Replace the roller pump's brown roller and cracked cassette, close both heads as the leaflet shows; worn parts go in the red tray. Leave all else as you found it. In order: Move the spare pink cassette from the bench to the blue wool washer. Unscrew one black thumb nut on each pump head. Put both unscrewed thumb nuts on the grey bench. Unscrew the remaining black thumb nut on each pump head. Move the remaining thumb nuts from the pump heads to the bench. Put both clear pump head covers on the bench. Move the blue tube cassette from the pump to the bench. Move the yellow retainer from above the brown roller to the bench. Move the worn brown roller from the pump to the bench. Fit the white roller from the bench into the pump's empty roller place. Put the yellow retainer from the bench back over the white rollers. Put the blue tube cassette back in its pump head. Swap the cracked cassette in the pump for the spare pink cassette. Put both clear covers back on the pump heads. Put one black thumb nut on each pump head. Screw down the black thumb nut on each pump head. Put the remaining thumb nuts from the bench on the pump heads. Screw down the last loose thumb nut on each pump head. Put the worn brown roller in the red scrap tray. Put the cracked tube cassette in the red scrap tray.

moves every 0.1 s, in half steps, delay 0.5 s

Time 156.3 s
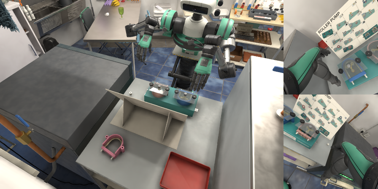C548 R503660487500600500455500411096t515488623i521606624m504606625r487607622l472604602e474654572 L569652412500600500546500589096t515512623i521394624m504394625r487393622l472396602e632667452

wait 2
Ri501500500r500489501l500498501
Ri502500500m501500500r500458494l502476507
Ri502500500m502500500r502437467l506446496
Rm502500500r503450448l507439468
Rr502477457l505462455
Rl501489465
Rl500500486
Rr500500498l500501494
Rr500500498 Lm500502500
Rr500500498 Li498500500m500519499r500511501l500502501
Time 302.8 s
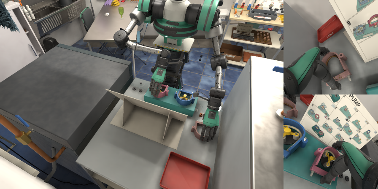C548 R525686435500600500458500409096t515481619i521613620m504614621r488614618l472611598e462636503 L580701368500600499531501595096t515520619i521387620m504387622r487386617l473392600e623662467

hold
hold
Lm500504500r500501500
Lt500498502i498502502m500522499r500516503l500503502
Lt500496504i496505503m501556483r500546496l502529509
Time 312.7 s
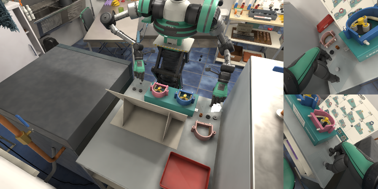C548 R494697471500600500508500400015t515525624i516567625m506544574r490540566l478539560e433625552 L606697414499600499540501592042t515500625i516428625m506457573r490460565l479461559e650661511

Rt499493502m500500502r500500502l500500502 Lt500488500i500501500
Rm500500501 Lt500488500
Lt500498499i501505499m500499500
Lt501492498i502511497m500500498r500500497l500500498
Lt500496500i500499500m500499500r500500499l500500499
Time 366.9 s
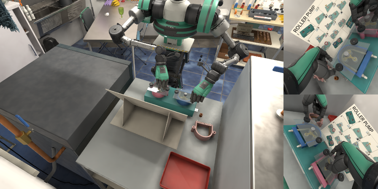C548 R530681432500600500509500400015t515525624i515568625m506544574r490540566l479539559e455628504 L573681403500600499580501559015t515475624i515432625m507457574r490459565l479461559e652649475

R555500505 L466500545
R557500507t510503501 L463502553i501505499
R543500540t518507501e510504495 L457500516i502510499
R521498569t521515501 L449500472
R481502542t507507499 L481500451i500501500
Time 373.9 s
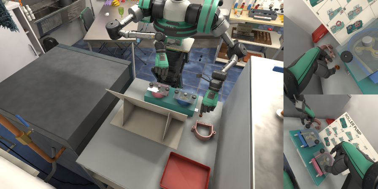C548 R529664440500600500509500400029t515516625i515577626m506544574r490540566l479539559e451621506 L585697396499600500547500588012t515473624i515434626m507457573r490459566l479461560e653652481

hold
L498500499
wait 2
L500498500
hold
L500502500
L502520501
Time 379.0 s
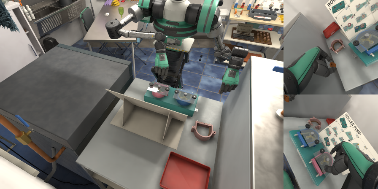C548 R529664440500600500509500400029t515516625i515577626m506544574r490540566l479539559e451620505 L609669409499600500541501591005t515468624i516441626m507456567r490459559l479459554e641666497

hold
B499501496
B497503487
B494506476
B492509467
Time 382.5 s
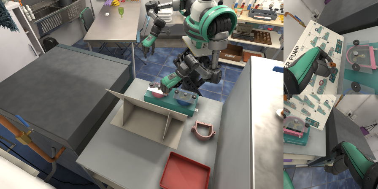C548 R508664495500600500424500435029t515516625i515577626m506544574r490540566l479539559e516620596 L532669409499600499597501522005t515468624i516441626m507456567r490459559l479459554e610673447

L574502421497476505500
L564508415496474507500
L552512407494470506500
L538520403495468504500
L525526401496468502500
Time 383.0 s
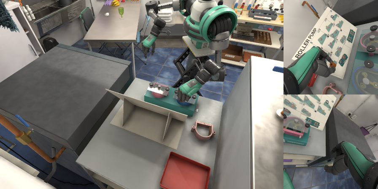C548 R508664495500600500424500435029t515516625i515577626m506544574r490540566l479539559e516620596 L552667392493600497591507540005t515468624i516441626m507456567r490459559l479459554e618673451

L516530400493468503500
L510532399493466503500e469494474
L507534396493466503500
L504534397493468503500
L505534400493468503500
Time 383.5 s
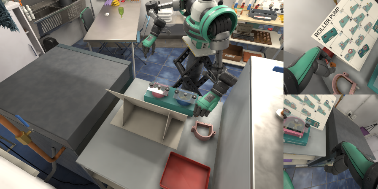C548 R508664495500600500424500435029t515516625i515577626m506544574r490540566l479539559e516620596 L566671368490599492577513562005t515468624i516441626m507456567r490459559l479459554e620672448

L505534400493466503500
L503534399493466503500
L499534398493468503500
L483534401495476501500
L467536408496484500500
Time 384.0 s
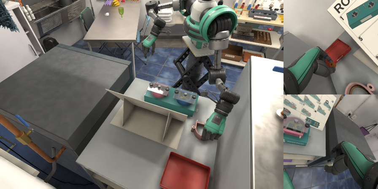C548 R508664495500600500424500435029t515516625i515577626m506544574r490540566l479539559e516620596 L569680340490598486556517581005t515468624i516441626m507456567r490459559l479459554e613669440

L460542424
L462548444
L475546468
L490536489
L498520499
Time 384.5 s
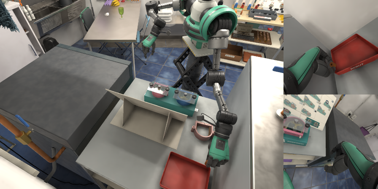C548 R508664495500600500424500435029t515516625i515577626m506544574r490540566l479539559e516620596 L568690314492598481533521592005t515468624i516441626m507456567r490459559l479459553e603661427

L500506500
hold
hold
hold
hold
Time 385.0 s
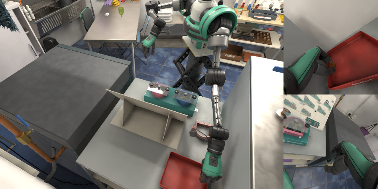C548 R508664495500600500424500435029t515516625i515577626m506544574r490540566l479539559e516620596 L562701304493598480532521592005t515468624i516441626m507456567r490459559l479459554e596650416

L499500502
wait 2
L498498499
hold
L500498500
L502502501
L502506501
L502510501
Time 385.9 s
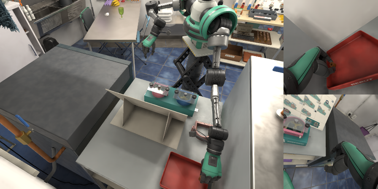C548 R508664495500600500424500435029t515516625i515577626m506544574r490540566l479539559e516620596 L562702304493598479532522592005t515468624i516441626m507456567r490459559l479459553e596650416

L499512502
L499512502
L500510500
L502510501
L502510501
L502510501
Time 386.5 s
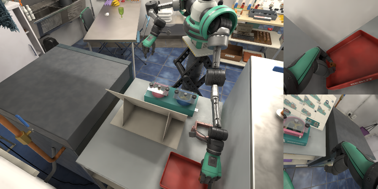C548 R508664495500600500424500435029t515516625i515577626m506544574r490540566l479539559e516620596 L562703304493598479532522592005t515468624i516441626m507456567r490459559l479459553e596650416

L500510500
L499510502
L499500502
hold
hold
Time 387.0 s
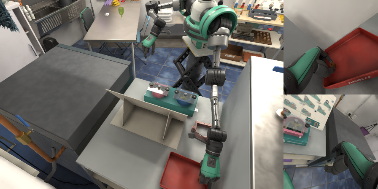C548 R508664495500600500424500435029t515516625i515577626m506544574r490540566l479539559e516620596 L562706304493598479532522592005t515468624i516441626m507456567r490459559l479459553e596649416

Lt502494498i501505498
hold
hold
Lt500496499i500504499
L498498499t499499500i500501500
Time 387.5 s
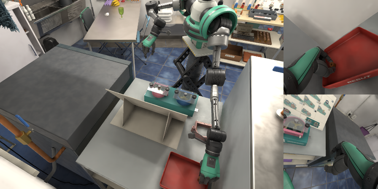C548 R508664495500600500424500435029t515516625i515577626m506544574r490540566l479539559e516620596 L562707304493598479532522592005t515468624i516441626m507456567r490459559l479459553e596649416

Lt499501500i500499500
Lt500502500i500499500
Lt500502500i500498500
Lt500503500i500498500
Lt500507500i500493500m500500502r500500501l500500501
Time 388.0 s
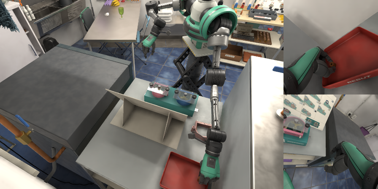C548 R508664495500600500424500435029t515516625i515577626m506544574r490540566l479539559e516620596 L562707304493598479532522592005t516468624i516440625m507456567r490459559l479459554e596649416

Lt500508500m500501503r500501503l500502503
Lt499508500i499495500m500500505r500501505
Lm499500505r500501505l501501503
L501496503t499505501m500500502r500500502
L501470503m500500502r500500502l501500502
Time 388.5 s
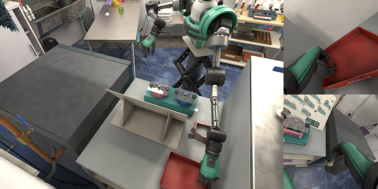C548 R508664495500600500424500435029t515516625i515577626m506544574r490540566l479539559e516620596 L562707304493598479532522592008t516470624i516438626m507456567r490459559l479459553e596649416

L501442503t500500501l500500502
L506422513t500496500
L514424532
L527444559
L538466579
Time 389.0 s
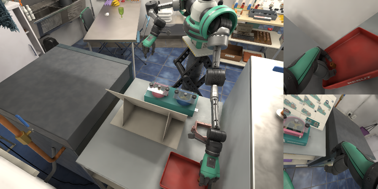C548 R508664495500600500424500435029t515516625i515577626m506544574r490540566l479539559e516620596 L562706304493598479532522592020t515479624i515431626m506457573r490460565l479461557e596649416

L545480591t500499500
L546482594
L543484594
L541488595
L535494596
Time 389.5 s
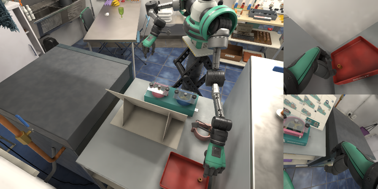C548 R508664495500600500424500435029t515516625i515577626m506544574r490540566l479539559e516620596 L565690311493597479531523592018t515477625i515431626m507457574r490460566l479461559e600657423

L531502599505502499500
L526510600507502497500
L519518600507500497500
L514522600508500498500
L511524598508502498500e549498581
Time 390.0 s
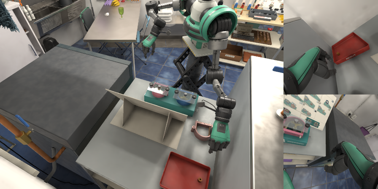C548 R508664495500600500424500435029t515516625i515577626m506544574r490540566l479539559e516620596 L576685335493597478531523592017t515476625i515431626m507457574r490460566l479461559e610671443

L509528592508502498500e581484570
L509532581508500498500e591474558
L506536553e573476535
L502534524e550482514
L499522506502502501500e524490503
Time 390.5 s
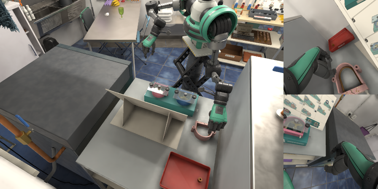C548 R508664495500600500424500435029t515516625i515577626m506544574r490540566l479539559e516620596 L582687361494598482531519593017t515476625i515431626m507457574r490460566l479461559e616676466

hold
L500500500
hold
hold
hold
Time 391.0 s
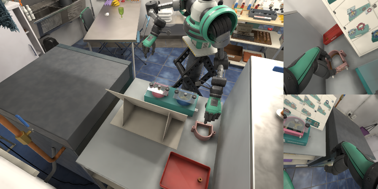C548 R509664495500600500424500435029t515516625i515577626m506544574r490540566l479539559e516620596 L585695379496599486532514594017t515476625i515431626m507457574r490460566l479461559e634671479

L503500499
hold
hold
L500504500
L503526499500498500500e518492497
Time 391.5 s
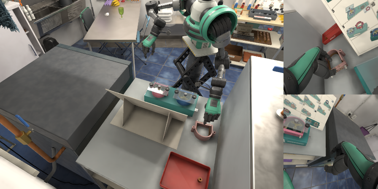C548 R508664495500600500424500435029t515516625i515577626m506544574r490540566l479539559e516620596 L585696379495599487532514594017t515476625i515431626m507457574r490460566l479461559e635671479

L504548498500496500500e536484494
L504552498e538482491
L502544501e530484490
L500526500e518490494
hold
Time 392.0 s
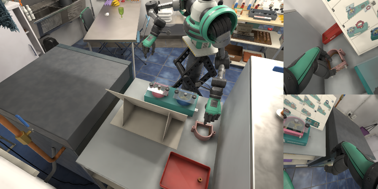C548 R508664495500600500424500435029t515516625i515577626m506544574r490540566l479539559e516620596 L585697379495599487532514594017t515476625i515431626m507457574r490460566l479461559e635671479

L499500502
hold
Lt500496500i500504500
Lt500494500i500506500
Lt500494500i500506500
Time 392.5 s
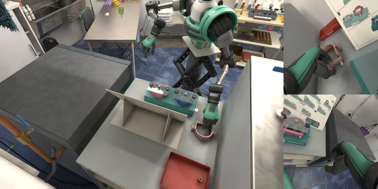C548 R508664495500600500424500435029t515516625i515577626m506544574r490540566l479539559e516620596 L586707378496599487531514594017t515476625i515431626m507457574r490460566l479461559e643667477

Lt500494500i501507500
Lt500495500i501506500
Lt500495500i501507500
Lt500494500i501507500
Lt500496498i500505498
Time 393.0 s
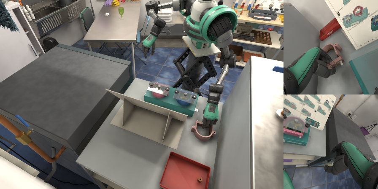C548 R508664495500600500424500435029t515516625i515577626m506544574r490540566l479539559e516620596 L586707378496599487531514594011t515472625i515435626m507457574r490460566l479461559e643667477

Lt501491497i501509496m500500498r500500498l500500498
Lt501486495i502514494m500500497r500500497l501500497
L500496500i502513495m500500497
L500486500t501486495m500500497r500500497l501499497e509496494
L499474502i502513495m500500497r500500497e520488486
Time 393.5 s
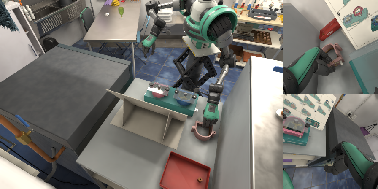C548 R508664495500600500424500435029t515516625i515577626m506544574r490540566l479539559e516620596 L585707378496599487531514594003t515467625i516441627m507457574r490460566l479461559e643667477

L497456505t502487496m500500497l500500498e536476475
L498442508m500500497r500500497l500500498e549466466
L499444509e548464464
L498456508m500500497r500499497l500499498e538468469
L497474505e521480480
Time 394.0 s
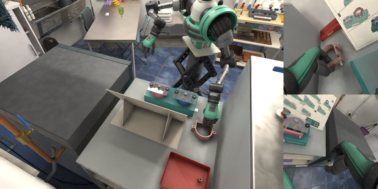C548 R508664495500600500424500435029t515516625i515577626m506544574r490540566l479539559e516620596 L586705378496599487531514594001t514466624i516442626m507456570r490460562l479460555e644667477

Lm500500497
Lm500499498r499499499l500499499
L500498500
hold
Lm500499499r500499499e476520516
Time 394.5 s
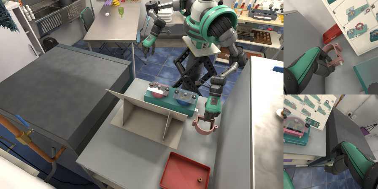C548 R508664495500600500424500435029t515516625i515577626m506544574r490540566l479539559e516620596 L585693380496599486530514594002t515466624i516442625m507456566r490460558l479460552e654659470

L501498498e451540534
Le438546540
Le435542538
L502500501e432538536
Le437530530
L502500501
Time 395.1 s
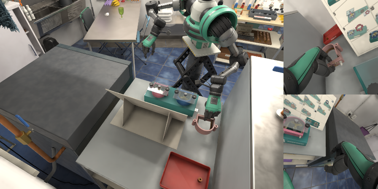C548 R508664495500600500424500435029t515516625i515577626m506544574r490540566l479539559e516620596 L585693380496599487531514594002t515466624i516442625m507455563r490458557l478459551e654660470

hold
hold
L481496477e507500462
L460496454500498500500e515496422
L443496435498498499500e516488393
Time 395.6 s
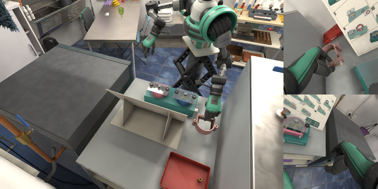C548 R508664495500600500424500435029t515516625i515577626m506544574r490540566l479539559e516620596 L585693380495599487531514594003t515466624i516442625m507454563r490458556l478459551e637670479

L438496425497498501500e509482381
L438490418497498501500e483486389
L444484415499496502500e458490404
L459472410
L474466407496500502500
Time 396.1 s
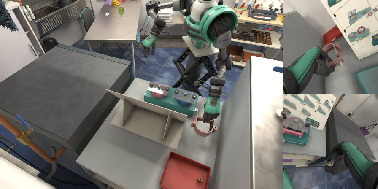C548 R508664495500600500424500435029t515516625i515577626m506544574r490540566l479539559e516620596 L581692376496599487530514594003t515466624i516442625m507454563r490458556l478459551e637670472

R503498499 L503502499500500500500
hold
hold
hold
hold
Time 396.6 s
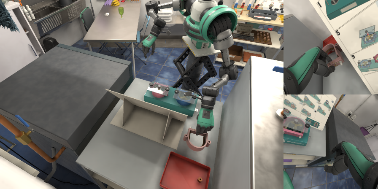C548 R508664495500600500424500435029t515516625i515577626m506544574r490540566l479539559e516620596 L567691357496599486528514595003t515466624i516442625m507454563r490458556l478459551e633667447

hold
Le473516517
Le446530531
L500498500e434532535
Le434528532
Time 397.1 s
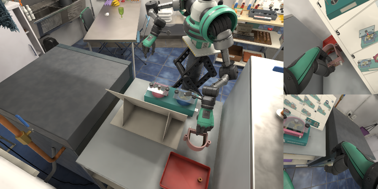C548 R508664495500600500424500435029t515516625i515577626m506544574r490540566l479539559e516620596 L568691357496599486528514595003t515466624i516442625m507454563r490458556l478459551e633667447

L502500501e438520528
Le462512517
hold
hold
hold
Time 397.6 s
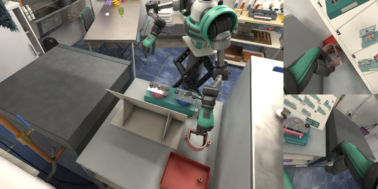C548 R508664495500600500424500435029t515516625i515577626m506544574r490540566l479539559e516620596 L568691357496599486528514595003t515466624i516442625m507454563r490458556l478459551e624672452

hold
L502496471e510490471
L504496439499500502500e507482446
L507494420499502502500
L506496413497502501500
L507494408496502502500
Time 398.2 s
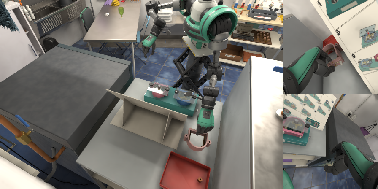C548 R508664495500600500424500435029t515516625i515577626m506544574r490540566l479539559e516620596 L568691357496599486528514595003t515466624i516442625m507454563r490458556l478459551e616674456

L506494410496502502500
L505492412496502502500
L502492412496502502500
L489494414497506501500
L471496417497508501500t503487496r500499499
